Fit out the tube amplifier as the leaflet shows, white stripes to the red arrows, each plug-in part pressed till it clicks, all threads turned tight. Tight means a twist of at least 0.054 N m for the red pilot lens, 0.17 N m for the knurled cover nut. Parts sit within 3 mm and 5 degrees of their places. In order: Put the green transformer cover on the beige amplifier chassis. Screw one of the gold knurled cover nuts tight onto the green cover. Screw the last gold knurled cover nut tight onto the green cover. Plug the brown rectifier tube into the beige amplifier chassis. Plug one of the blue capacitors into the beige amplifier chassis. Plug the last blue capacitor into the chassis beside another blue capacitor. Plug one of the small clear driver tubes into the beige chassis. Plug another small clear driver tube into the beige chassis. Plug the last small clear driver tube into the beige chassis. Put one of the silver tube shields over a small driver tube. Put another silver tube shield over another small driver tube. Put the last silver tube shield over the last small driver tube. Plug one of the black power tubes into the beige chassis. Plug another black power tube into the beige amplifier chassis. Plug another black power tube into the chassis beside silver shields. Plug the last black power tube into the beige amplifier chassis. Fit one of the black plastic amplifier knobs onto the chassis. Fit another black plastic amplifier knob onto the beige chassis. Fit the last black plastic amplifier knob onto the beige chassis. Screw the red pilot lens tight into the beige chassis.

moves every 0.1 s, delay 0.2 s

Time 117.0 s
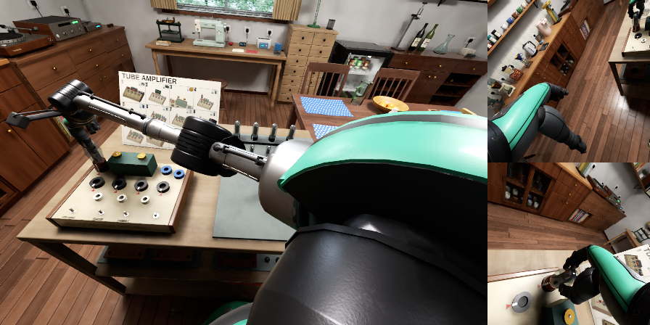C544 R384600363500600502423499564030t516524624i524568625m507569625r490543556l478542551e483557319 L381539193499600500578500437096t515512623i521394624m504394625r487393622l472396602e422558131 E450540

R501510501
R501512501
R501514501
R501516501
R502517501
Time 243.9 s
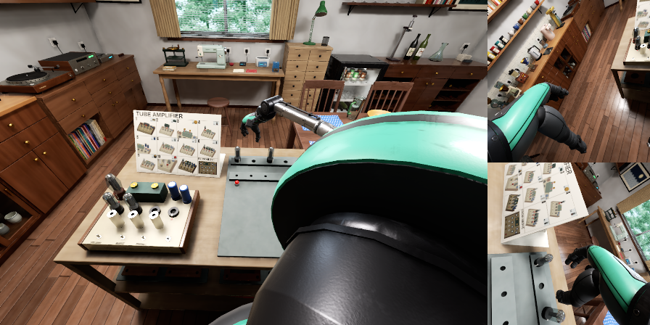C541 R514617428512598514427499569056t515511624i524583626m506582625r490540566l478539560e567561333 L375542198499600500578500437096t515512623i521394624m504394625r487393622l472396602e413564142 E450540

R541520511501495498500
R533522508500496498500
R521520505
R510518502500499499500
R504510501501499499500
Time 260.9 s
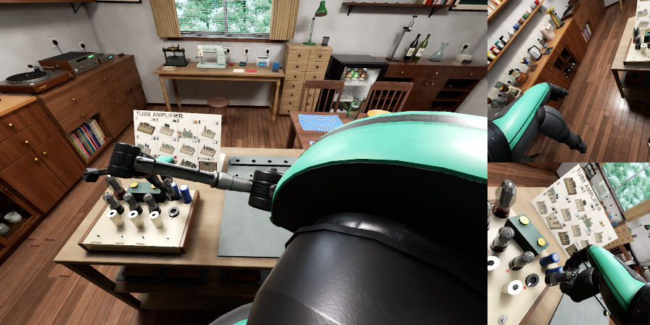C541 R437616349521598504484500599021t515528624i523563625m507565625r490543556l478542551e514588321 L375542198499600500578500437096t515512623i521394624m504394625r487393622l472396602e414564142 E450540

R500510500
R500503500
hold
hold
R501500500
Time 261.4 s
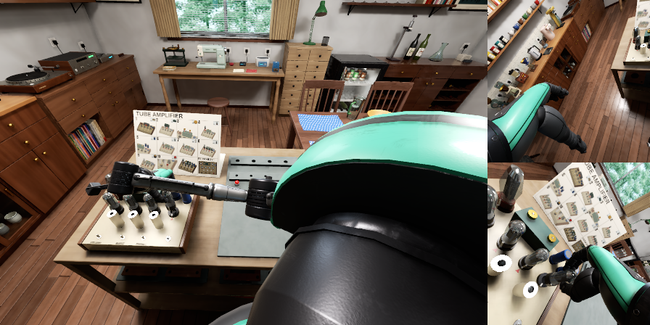C541 R435624348521598503486500599021t515528624i523563625m507565625r490543556l478542551e514589319 L375542198499600500578500437096t515512623i521394624m504394625r487393622l472396602e413564142 E450540

R501502500
R500504500500499499500
R499505500501499499500
R499505500
R500505500501499500500
R500505500
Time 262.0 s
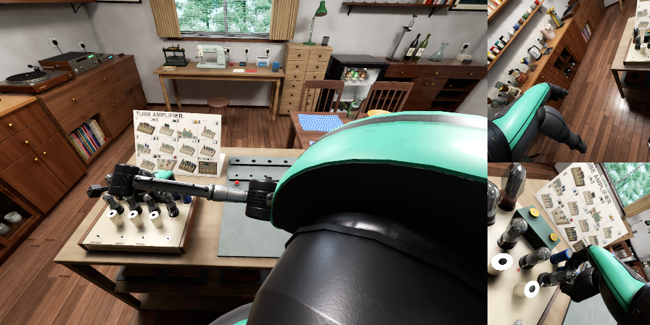C541 R435626348521598504485499599021t515528624i523563625m507565625r490543556l478542551e514590319 L375542198499600500578500437096t515512623i521394624m504394625r487393622l472396602e413564142 E450540

R500505500
R500505499
R500504500
R500504500
R500505500
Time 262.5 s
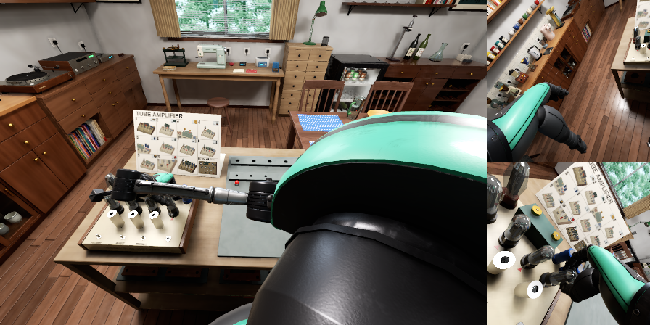C541 R435629348521598505484499599021t515528624i523563625m507565625r490543556l478542551e514590318 L375542198499600500578500437096t515512623i521394624m504394625r487393622l472396602e413564142 E450540

R500505500
R500505500
R501507500
R501508500
R501510500499500499500
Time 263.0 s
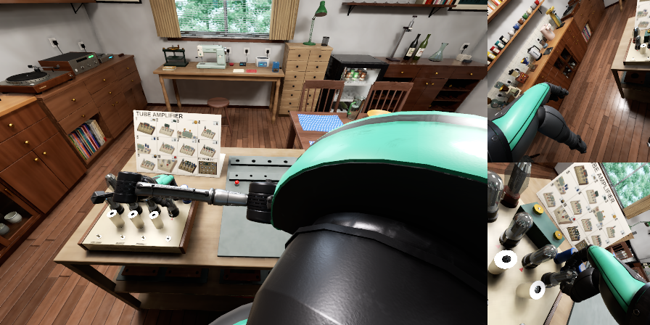C541 R434631349521598505485498599021t514528624i523563625m507565625r490543556l478542551e514591318 L375542198499600500578501437096t515512623i521394624m504394625r487393622l472396602e413564143 E450540

R501512500
R501514499
R501515499
hold
hold
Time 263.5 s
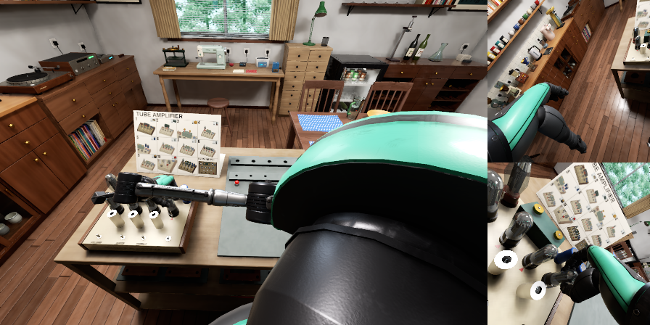C541 R434631349521598505485498599021t513528624i523563624m507564625r490543556l478542551e513591318 L375542198499600500578501437096t515512623i521394624m504394625r487393622l472396602e413564143 E450540

R499501502500500500500
hold
hold
hold
hold
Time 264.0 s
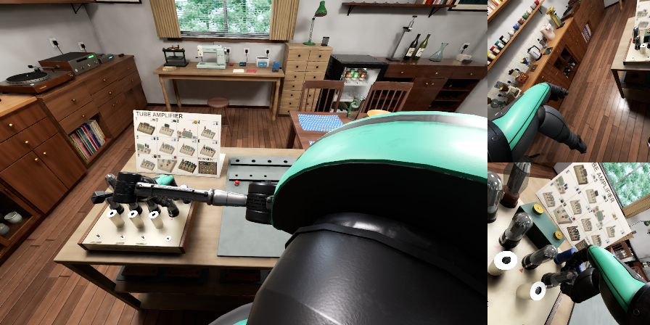C541 R434631349521598505485498599021t513527624i523562624m507564625r490543556l478542551e514591318 L375541198499600500578500437096t515512623i521394624m504394625r487393622l472396602e413564142 E450540

hold
R499501501t502519495i499492498m499491497
R499500501t500501500i500500501m500499500
Rt500499500i500501500m500501500
R499498501t500499500i500502500m501502500
R499491500t500499499i500502499m500502499
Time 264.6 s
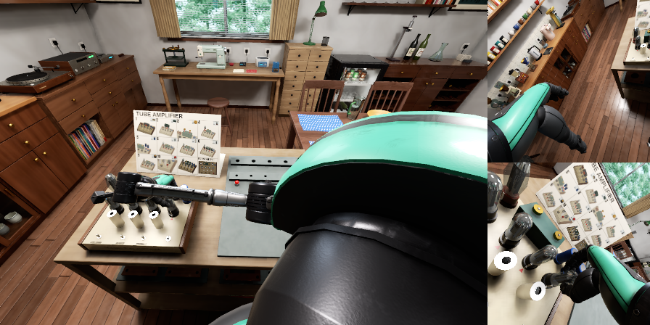C541 R434631349521598505485498599024t513525624i523563625m506565626r490543556l478542551e514591318 L375541198499600500578500437096t515512623i521394624m504394625r487393622l472396602e413564142 E450540

R500483500t501499500i500503500m500503500
R501473501500499500500t501493500i500509500m500508500r500498504l500498502
R504465503500498500500t502488500i501515501m500513500r500499503l501498503
R514463511500497500500i501513501m500512500r500498507l501498505
R526466520499495499500t501494500i501508500r500500504
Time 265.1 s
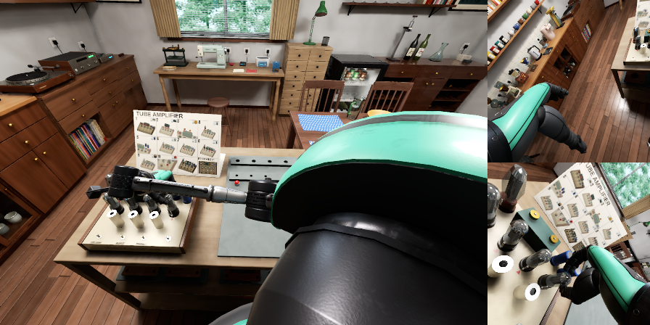C541 R434622349520598506484498599035t514520624i523570625m507571625r490542558l478541552e514589320 L375542198499600500578500437096t515512623i521394624m504394625r487393622l472396602e413564142 E450540

R537473525499494499500i500503500r500500504e536490519
R543482526500494500500r500500502l500500502e546490517
R547491525500494500500r500500502
R550496522500494500500r500500502l500500502
R551499519500494500500l500500502
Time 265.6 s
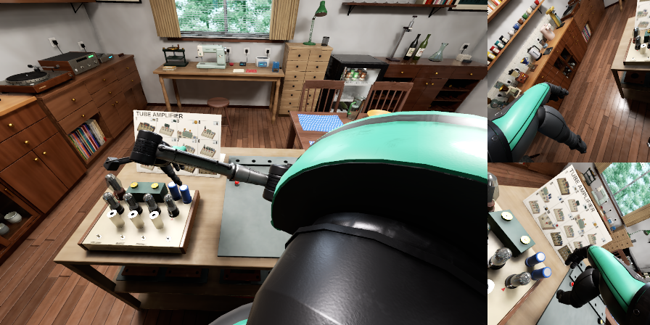C541 R452608361520598507474498597054t515512624i524581625m507581625r490541564l479539557e534584329 L375542198499600500578500437096t515512623i521394624m504394625r487393622l472396602e413564142 E450540

R552502516500494500500r500499501
R552505512499494499500r500499501
R550507508500494499500e559461496
R543507504500495500500e551454496
R535507500499495500500e538470489
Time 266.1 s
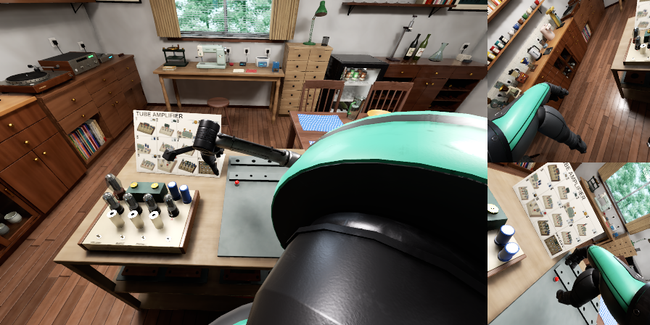C541 R480609370519598509463499593054t515512624i523581625m507581625r490540566l478539559e567570328 L375542198499600500578500437096t515512623i521394624m504394625r487393622l472396602e413564142 E450540

R531508498499496500500e530498476
R537511497500496499500e530515462
R546513496500495499500e533517450
R551516492500495499500e533512443
R552517489500495499500e529508439
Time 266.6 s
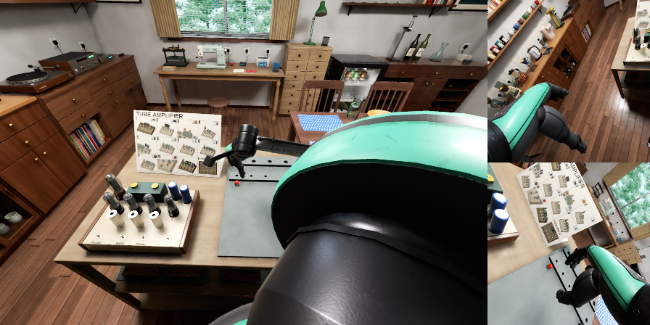C541 R501614370518598510455499589054t515512624i523581625m507581625r490540566l478539559e587568312 L375542198499600500578500437096t515512623i521394624m504394625r487393622l472396602e414564142 E450540

R551518485500494499500e520512432
R549520482500494499500e511516427
R547521479501494499500e501514428
R545522476500494499500e496508431
R543523474500494499500e491503436
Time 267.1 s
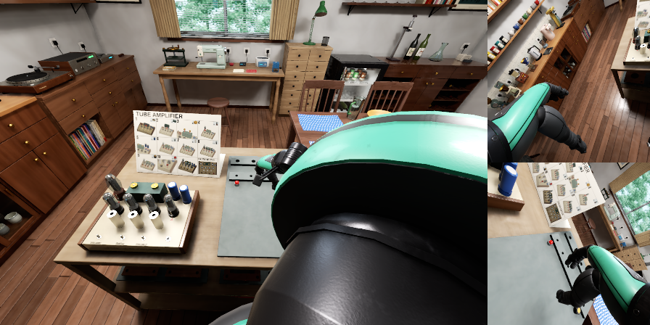C541 R527624362517598512445499583054t515512624i523581625m507581625r490540566l478539559e596574275 L375542198499600500578500437096t515512623i521394624m504394625r487393622l472396602e413564142 E450540

R541525472500494499500e490497444
R538527470500494499500e497484457
R535528470500494499500e502476468
R530528472499495500500e497484473
R524528475499496500500e491496477
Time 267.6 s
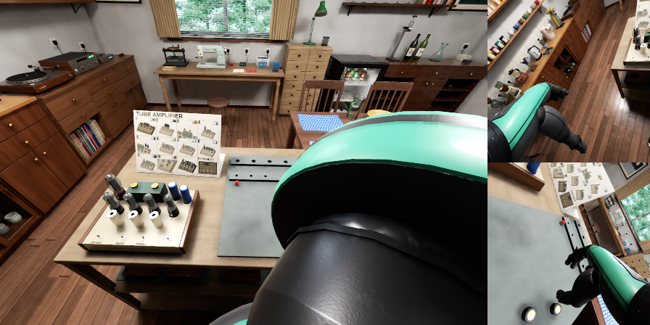C541 R551639346516598514434500576054t515512624i523581625m507581625r490540566l478539559e593569248 L375542198499600500578500437096t515512623i521394624m504394625r487393622l472396602e413564142 E450540

R516526482500496499500e492501485
R509521490e496502495
R504514495e499501500
Re500501501
hold
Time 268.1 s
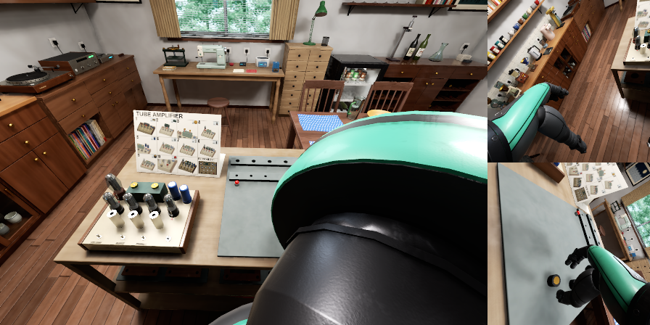C541 R559650337515598515430500572054t515512624i523581625m507581625r490540566l478539559e591568241 L375542198499600500578500437096t515512623i521394624m504394625r487393622l472396602e413564143 E450540

hold
hold
hold
R501505502t500504500i500497500m500497500
R502511503t500506500i500495500m500495500
R502514502i500495500
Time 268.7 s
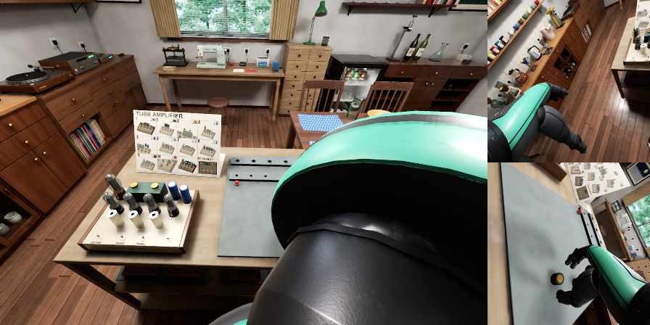C541 R559651337515598515431500572054t515512624i523581625m507581625r490540566l478539559e591568242 L375541198499600500578500437096t515512623i521394624m504394625r487393622l472396602e413564142 E450540

R500515500t500504500i500495500m500495500
R500511500t500504500i500495500m500495500
R500507500i500495500m500495500
Rt500503500i500495500m500495500
Rt500503500i500495500m500495500
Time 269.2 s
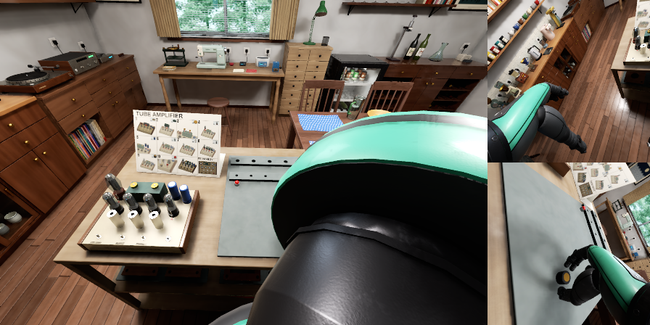C541 R560658338515598515430500572039t515519624i523573625m507573625r490540566l478539559e590571244 L375541198499600500578500437096t515512623i521394624m504394625r487393622l472396602e413564142 E450540

Rt500504500i500495500m500495500
Ri500495500m500495500
Rt500504500i500495500m500495500
R500500500t500504500i500495500m500495500
Rt500504500i500494500m500495500
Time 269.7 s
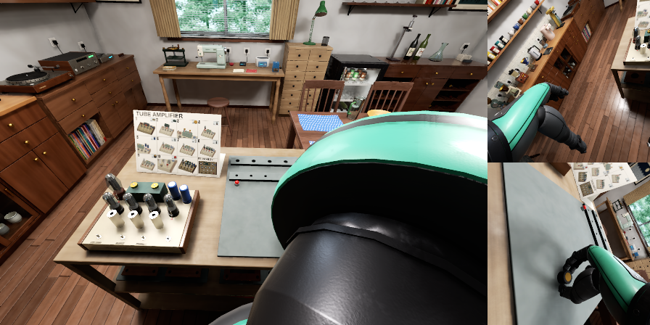C541 R559659338515598515430500572027t515524624i523565626m507565625r490540566l478539559e590571244 L375541198499600500578500437096t515512623i521394624m504394625r487393622l472396602e413564142 E450540

R500499500t500499500i500499500m500495500
R500493500t500507499i499496499m499497499
R498486501500499500500t502521494i498491496m499493496r500500497l500500498
R493478504500498500500t503531489i498486495m499489494l501500497e501496498
R486472508500498501500t502524492i499488495m500491495r500500497
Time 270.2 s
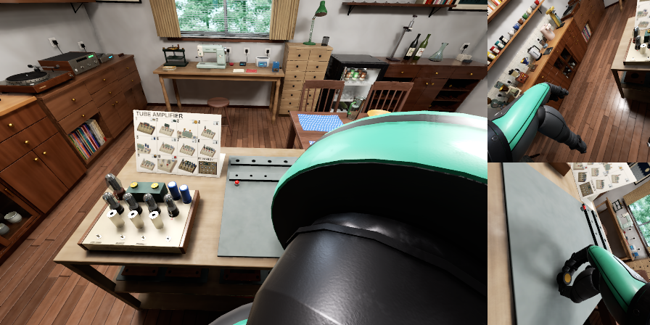C541 R559656338515598515430500572021t515525624i523562626m506561626r490540566l478539559e591570243 L375541198499600500578500437096t515512623i521394624m504394625r487393622l472396602e413564142 E450540

R475469513499497501500t502523493i498486496m500490496r500500497l501501497
R466468518499496500500r500500497
R460470520500496500500r500500497l500500498
R457473520500497500500r500500497l500500498
R454475518500497500500
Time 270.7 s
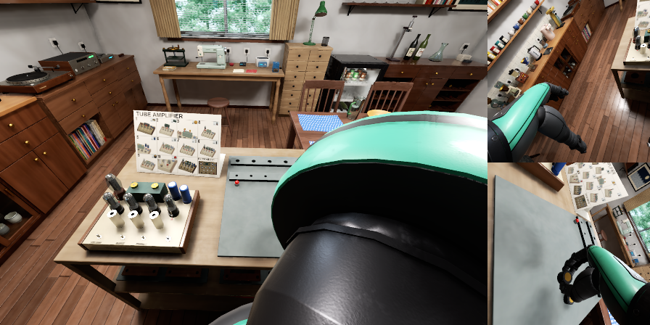C541 R545640345514598515426500567019t515528624i523562626m507560625r490540560l479540555e591574249 L375542198499600500578500437096t515512623i521394624m504394625r487393622l472396602e413564142 E450540

R452477517500496500500r500501497l500501498
R451480516500496500500
R450481514500496500500
R449482512500496501500r499501499l500501499
R448483511500496501500
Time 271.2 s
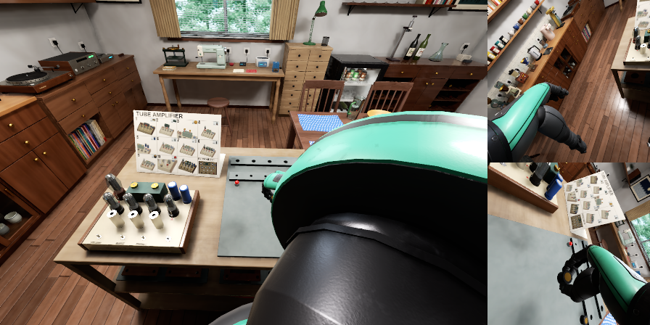C541 R521629354513598516422500563019t515527624i523562626m507560625r491541557l479541552e586587269 L375542198499600500578500437096t515512623i521394624m504394625r487393622l472396602e413564142 E450540

R447485509500496500500
R447486507500496500500t503527491i498485494m499488495r500502499
R447487505500496501500t504530489i498483493m499487494e468513539
R446488503500497501500t504533487i497482492m499485493
R446489501500497501500m499486493
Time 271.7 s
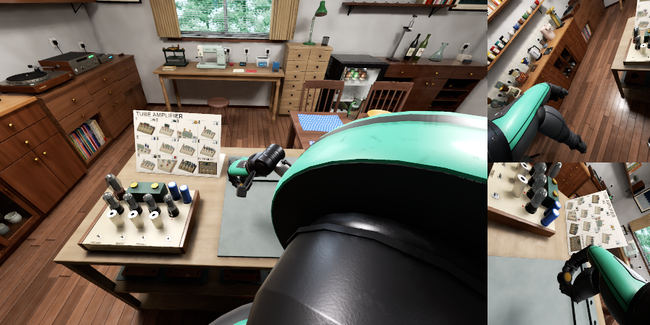C541 R493620358513598517418501557018t515528624i524561626m506560625r490543556l478542551e572595293 L375542198499600500578500437096t515512623i521394624m504394625r487393622l472396602e413564142 E450540

R446490500500496501500
R446491498500496501500
R446492496500496501500
R445494493500496501500
R445495491500496501500
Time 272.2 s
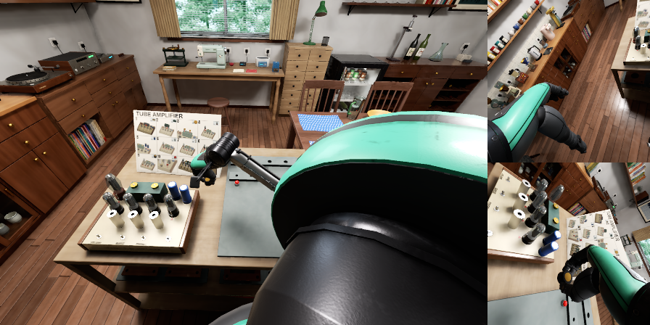C541 R463615358511598518414500551018t515528624i523561625m506560625r490543556l478542551e549598309 L375542198499600500578500437096t515512623i521394624m504394625r487393622l472396602e413564142 E450540

R446497489500496501500
R447498487500496501500
R447500485500496501500
R447501483500496501500
R447503481500496501500
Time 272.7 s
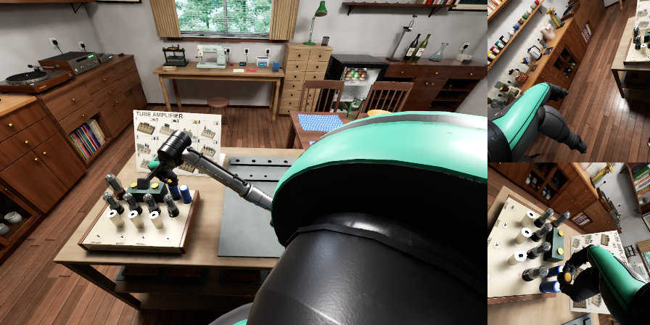C541 R434613353510598519411501545018t515528624i523561625m506560625r490543556l478542551e524597313 L375542198499600500578500437096t515512623i521394624m504394625r487393622l472396602e413564142 E450540

R448506479500496501500
R449508477500496501500e465487499
R451510475499496501500e470481507
R453514474499496501500e471479507
R455519474499496502500e470483496
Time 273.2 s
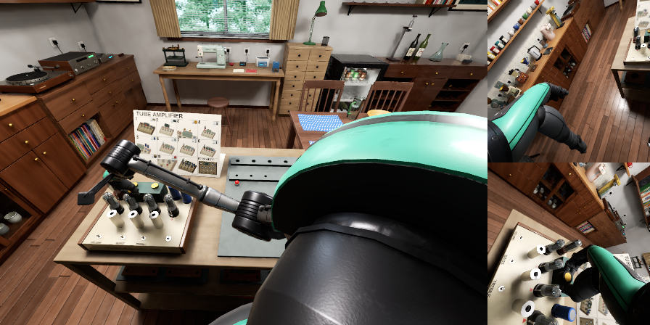C541 R406615342509598520408501539018t515528624i523561625m506560625r490543556l478542551e503590313 L375542198499600500578500437096t515512623i521394624m504394625r487393622l472396602e413564142 E450540

R458524473499496502500
R463529472499496501500
R472533477500496501500
R481533483500497502500e485495487
R490529489499498502500e492495496
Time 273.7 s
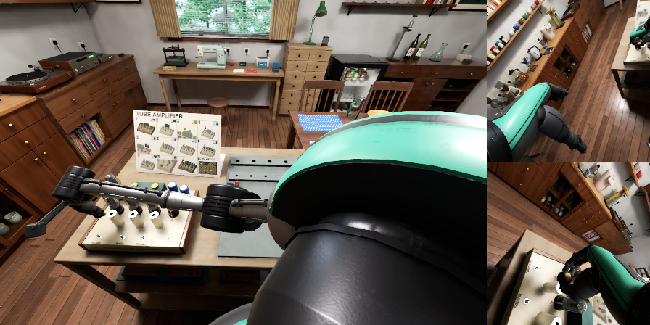C541 R384627329508598520405501532018t515528624i523561625m506560625r490543556l478542551e487582306 L375542198499600500578500437096t515512623i521394624m504394625r487393622l472396602e413564142 E450540

R496522494e496496500
R500513498e499499501
Rt503530488i498484494m499488494l500500499e500501500
Rt502523492i499487496m499491496
hold
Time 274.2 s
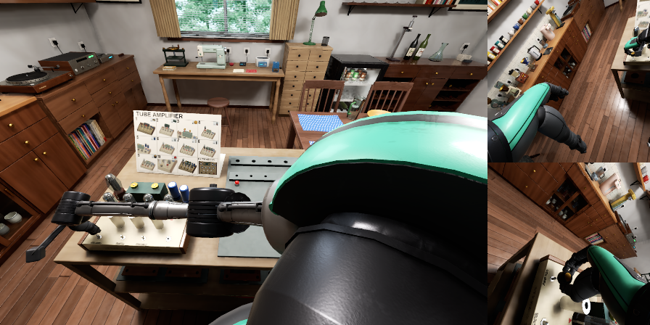C541 R379638325506598520405500530018t515528624i523561625m506560625r490543556l478542551e484580304 L375542198499600500578500437096t515512623i521394624m504394625r487393622l472396602e413564142 E450540

R500501499m500491496
R500502499498500501500i498486495
R500504499497500501500
R501505500496500501500
R501506499496500502500
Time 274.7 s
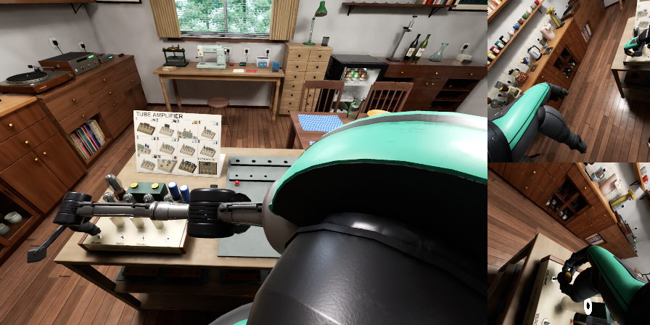C541 R379639325505598518405499530018t515528624i525562626m506560625r490544556l478542550e485581304 L375542198499600500578500437096t515512623i521394624m504394625r487393622l472396602e413564142 E450540

R501506500497500502500
R501505500498500501500
R500505500
R500505499
R500505500
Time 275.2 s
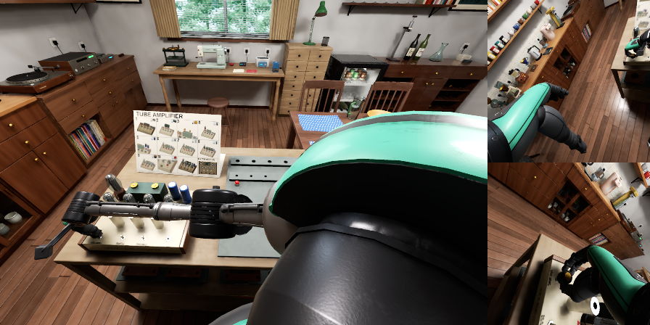C541 R380642324503599513405499530018t514528624i525562626m506560625r490544556l478542550e485582304 L375542198499600500578500437096t515512623i521394624m504394625r487393622l472396602e413564142 E450540

R500506500t504525491i497485494m500489495
R500505500t504523493i497486495m500490496
R500504499
R500505499e499498502
R500505499e498497504
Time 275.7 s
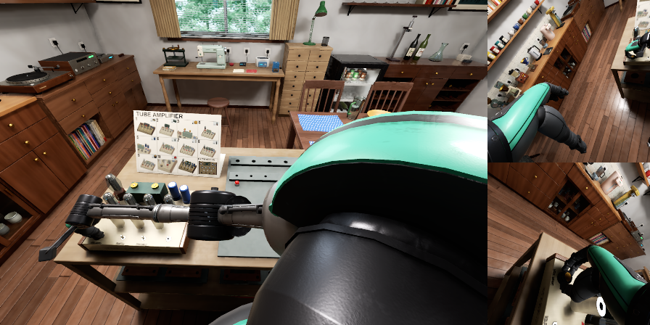C541 R380645324503599513405499530018t515528624i525561626m507560625r490544556l478542550e485582303 L375542198499600500578500437096t515512623i521394624m504394625r487393622l472396602e413564142 E450540

R500506500t505527490i497485494m499489495e498497502
R501508500t506530488i497484493m499488494e498498500
R501510500t506533487i496482493m499487494e498498500
R501512500e498498500
R501513500t507533487e498499499
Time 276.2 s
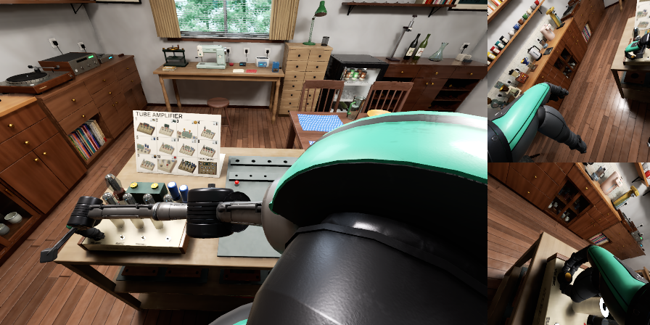C541 R379646325502599513405498530018t514527624i524560625m506559624r490544556l478542550e483580305 L375542198499600500578501437096t515512623i521394624m504394625r487393622l472396602e413564143 E450540

Rt505533487i498484494m499486493
hold
hold
R502506500t504521494i499490497m500492497
R502501500t501504500i500499500m500499500
R501501500t500499500i499501500m500501500
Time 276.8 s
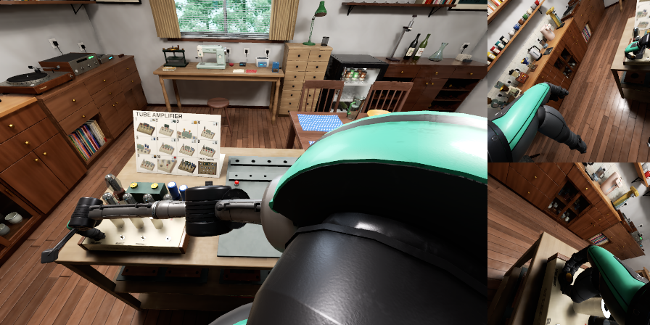C541 R378647325502599513405498530018t512527624i523560625m506559624r490544556l478542550e483579306 L375542198499600500578501437096t515512623i521394624m504394625r487393622l472396602e413564143 E450540

R501499499t500499500i499501500m500501500
R501492499t500499500i499502500m500502500
R501484500t500498500i500502500m500502500
R503472500500499500500t501494499i500508499m500508499r500498502l501499502
R509465501501498500500t502489500i501515500m500516500r500499504l500499503
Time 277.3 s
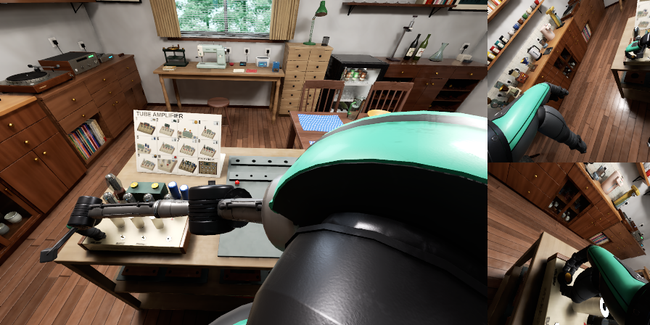C541 R380645324503599513405499530024t513524624i522563626m506563625r490544556l478542550e485579307 L375542198499600500578500437096t515512623i521394624m504394625r487393622l472396602e413564142 E450540

R521463502501498500500t502488500i501516500m500517501r500498507l501498506
R534465503501498499500t501493500r500500504l500500504
R544471505502497499500r500499502l500500502
R549478506502497499500r500500502l500500502e546504527
R552484508501497499500
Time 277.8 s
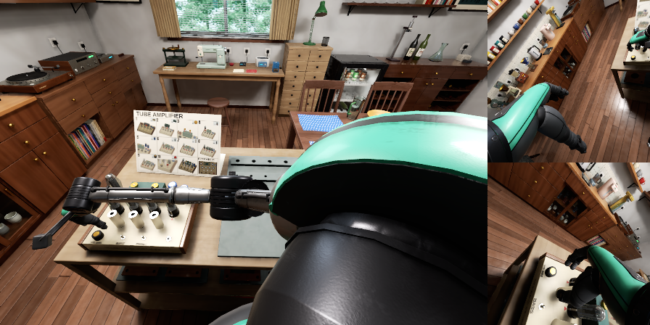C541 R390626325502599515404498527053t514512624i523580625m506580625r490542562l478540556e501583319 L375542198499600500578500437096t515512623i521394624m504394625r487393622l472396602e413564142 E450540

R553488509501497499500r500500502
R554491510501497498500r500500502l500500502
R554494510501497498500
R554496512501497499500r500499501l501500501
R554498512501496499500r500499501
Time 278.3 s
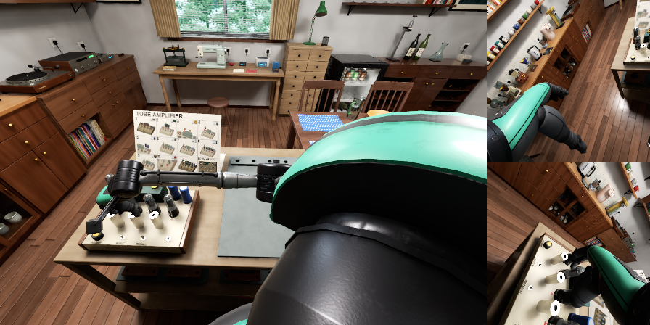C541 R419619330502598518402498521054t514512624i524581625m506581625r490541565l478540558e528582330 L375542198499600500578500437096t515512623i521394624m504394625r487393622l472396602e413564142 E450540

R554500513501496499500l501499501
R554501514501497499500
R553503515501497499500
R553503515501497499500
R552504516502497499500
